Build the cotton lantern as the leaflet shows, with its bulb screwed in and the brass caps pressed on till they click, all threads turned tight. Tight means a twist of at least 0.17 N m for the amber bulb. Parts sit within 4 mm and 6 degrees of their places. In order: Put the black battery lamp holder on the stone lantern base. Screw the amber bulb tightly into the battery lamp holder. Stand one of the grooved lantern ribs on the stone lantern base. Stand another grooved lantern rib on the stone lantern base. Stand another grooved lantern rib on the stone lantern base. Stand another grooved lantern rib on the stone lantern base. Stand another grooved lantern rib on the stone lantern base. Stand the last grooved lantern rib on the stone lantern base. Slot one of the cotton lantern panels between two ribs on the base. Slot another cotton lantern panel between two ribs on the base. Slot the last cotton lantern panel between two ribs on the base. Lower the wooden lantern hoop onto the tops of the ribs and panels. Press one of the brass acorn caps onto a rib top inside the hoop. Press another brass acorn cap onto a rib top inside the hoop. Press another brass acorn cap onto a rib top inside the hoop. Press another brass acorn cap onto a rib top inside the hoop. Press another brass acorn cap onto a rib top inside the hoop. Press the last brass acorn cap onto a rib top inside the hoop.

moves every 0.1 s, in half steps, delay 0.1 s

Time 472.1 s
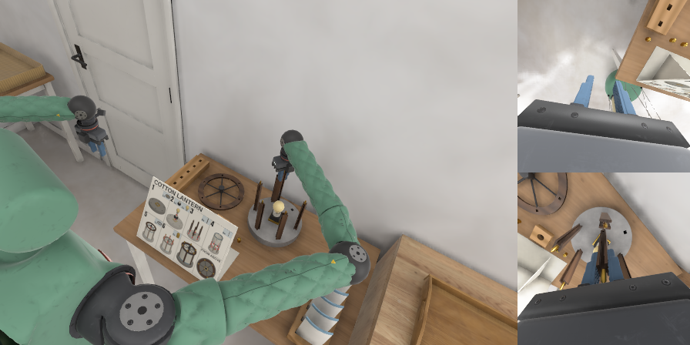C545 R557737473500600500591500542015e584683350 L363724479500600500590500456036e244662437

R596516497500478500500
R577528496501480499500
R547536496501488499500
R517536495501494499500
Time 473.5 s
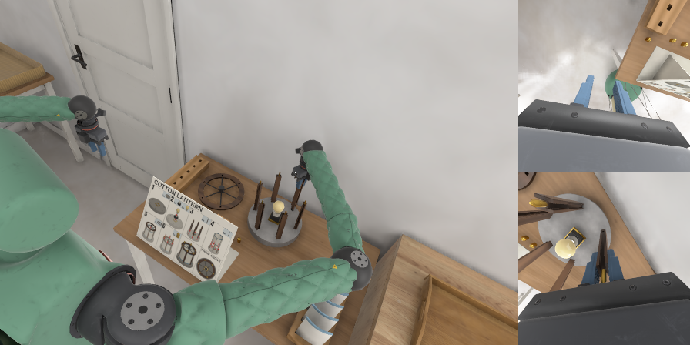C545 R576747473500600500583500556015e585686346 L363724480500600500590500456036e244663437

R500508497
R500508497
R500512497
R500516497
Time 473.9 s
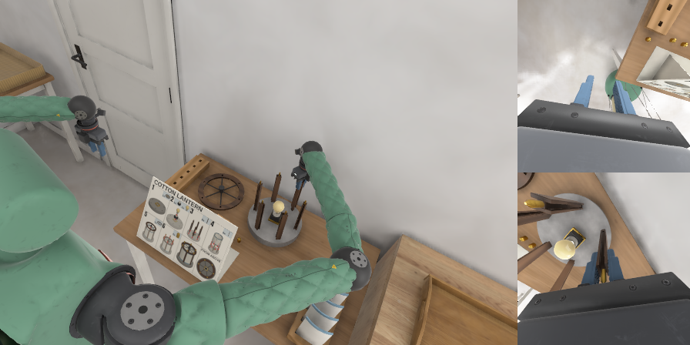C545 R576748473501600500583499556015e584687346 L363724479500600500590500456036e244662437

R500516497
R500508497
R500506497
R500506497
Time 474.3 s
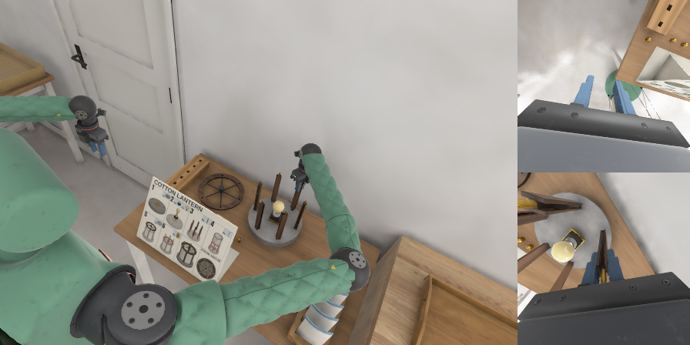C545 R576752473500600500583500556015e584688346 L363724480500600500590500456036e244663437

R500508497
R500508497
R500508497
R500506497
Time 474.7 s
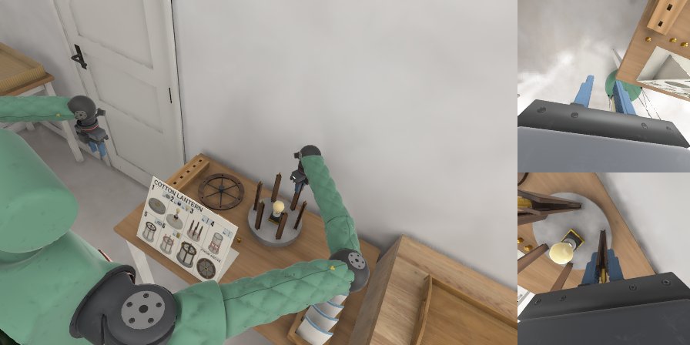C545 R576754473500600500583499556015e584689346 L363724480500600500590500456036e244663437

hold
hold
R500498497500500500521
hold
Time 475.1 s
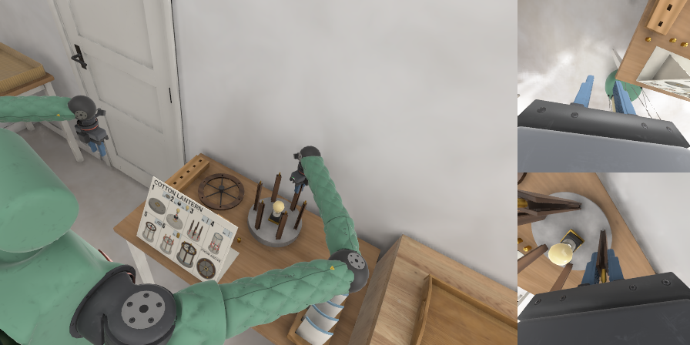C545 R576755473501600500583499556015e584689346 L363724480500600500590500456036e244663437

hold
hold
R500492497
R500466497e498482515
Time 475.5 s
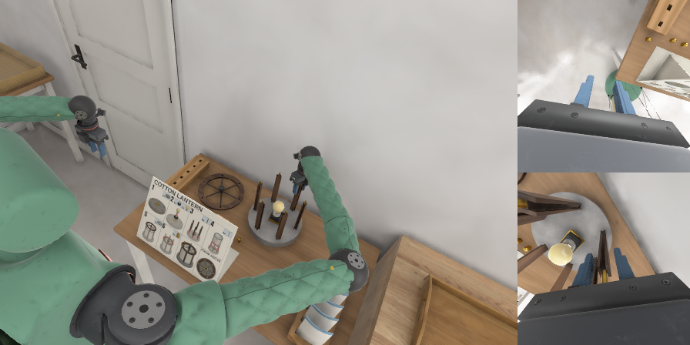C545 R576755473500600500583500556036e584689346 L363724480500600500590500456036e244663437

R502432496500500500490
R503406489501496501500
R507406475501492501500
R519420449500490500500
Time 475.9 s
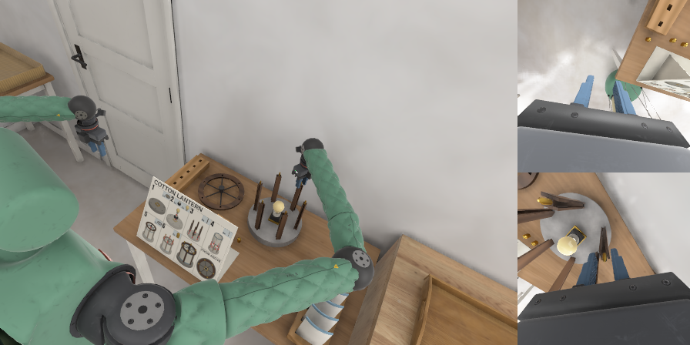C545 R577739471500600501582499558026e586682344 L363724480500600500590500456036e244662437

R527450422500490500500
R538478402500488500500e524488422
R540496395499488501500e522494416
R540506395499488501500e518498415
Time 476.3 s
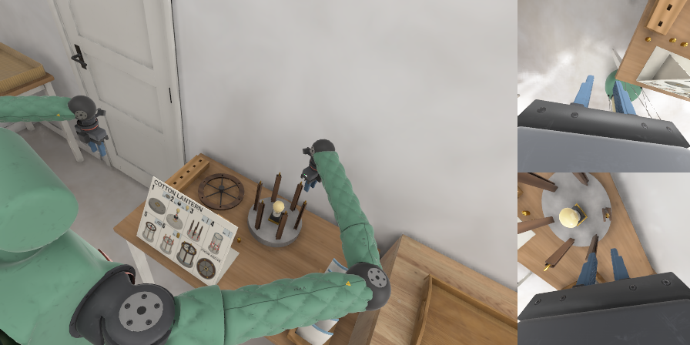C545 R582733456501600501577499564026e590679331 L363724479500600500590500456036e244662437

R537508395499488501500e515496412
R539508393500486500500
R537506395500486500500
R540506392500488500500
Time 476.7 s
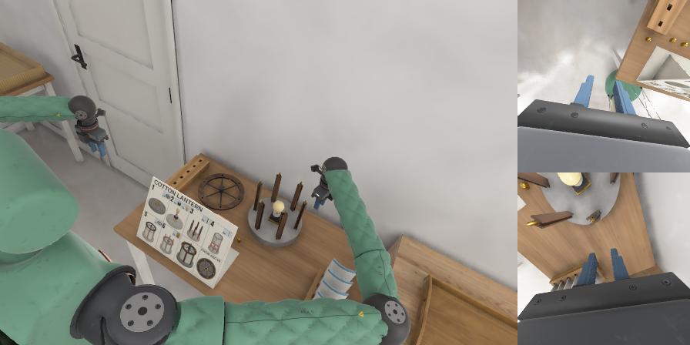C545 R590735435500600501571499571026e594677311 L363724480500600500590500456036e244662437

R539508393500488500500
R539508393500488500500
R537508395499486501500
R539508393499486501500
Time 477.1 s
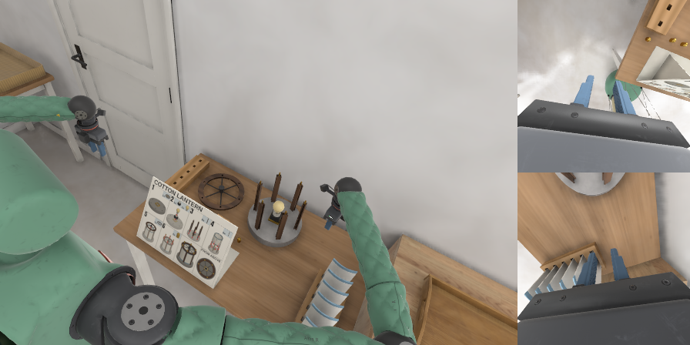C545 R598737414500600501565499576026e594676289 L363724479500600500590500456036e244662437

R539506393500488500500
R536508396500488500500
R537514397500488500500
R529526415500488500500
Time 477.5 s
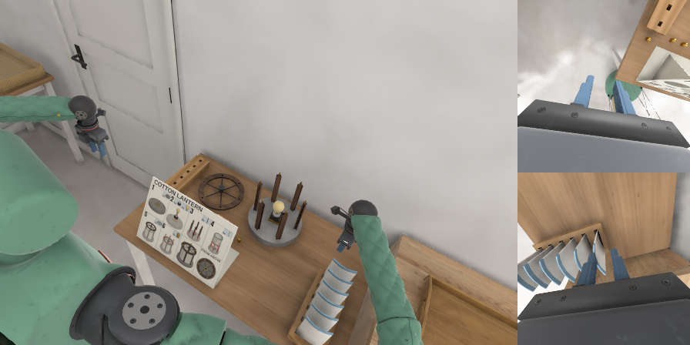C545 R606739392500600500557500582026e592673269 L364724479500600500590500456036e244662437

R522538435500490500500
R512542465
R505538485e501502504
R499522499
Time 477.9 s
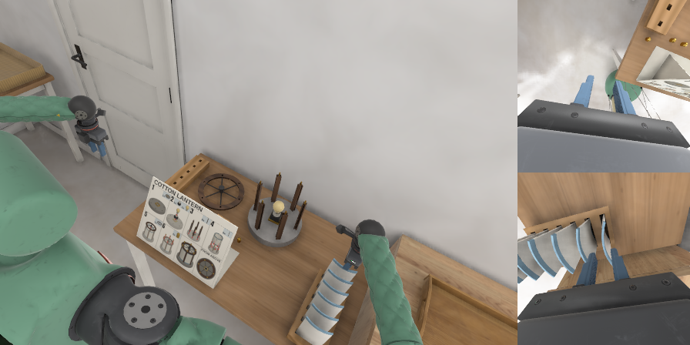C545 R611748381500600501552500585026e589671258 L364724479500600500590500456036e244662438

hold
hold
hold
hold
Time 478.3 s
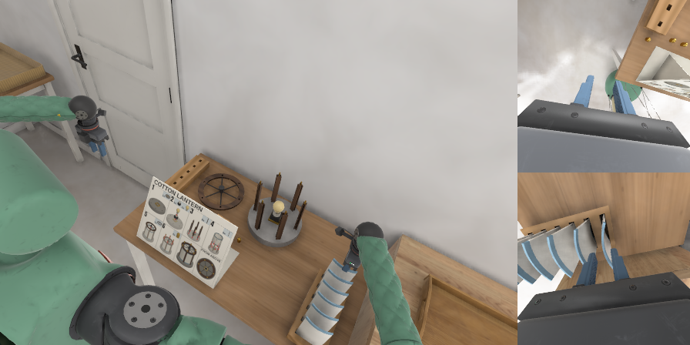C545 R611749381500600500552500585026e589671258 L364724479500600500590500456036e244662438

hold
R497498500
R496498501
hold
R497496500
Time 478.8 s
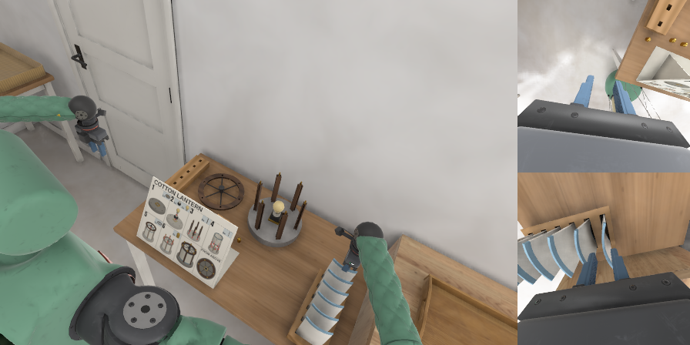C545 R611749381500600500552500585026e589671258 L364724479500600500590500456036e244662437

hold
hold
R499526501
R499554501
R499560501
